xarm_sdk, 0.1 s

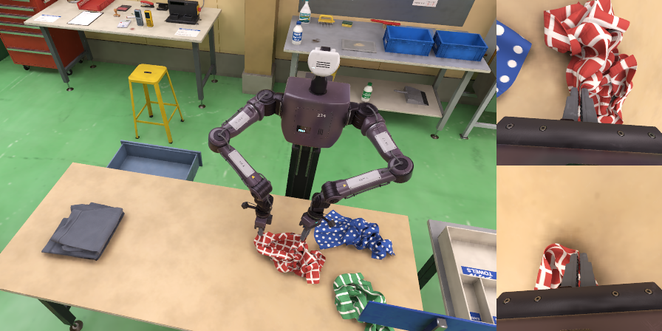R 501 -153 859, 16 0 -99, -99 4 -16, 3. L 502 46 886, 37 -21 -90, 71 -56 42, 3. Base. Camera 1374 -40 2217, -68 -14 -72, -21 98 1
right.set_servo_cartesian([500.8, -153.3, 859.5, -170.6, 0.7, -92.4])
right.set_gripper_position(23)
left.set_servo_cartesian([501.6, 45.7, 885.5, 154.8, -3.3, 53.5])
left.set_gripper_position(27)
base.move(0.0, 0.0, 0.0)

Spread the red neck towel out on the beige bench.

right.set_servo_cartesian([501.4, -154.5, 883.6, -168.1, 0.8, -91.8])
right.set_gripper_position(45)
left.set_servo_cartesian([501.8, 49.2, 907.0, 158.1, -5.3, 59.8])
left.set_gripper_position(5)
base.move(-0.1, 0.0, 0.0)
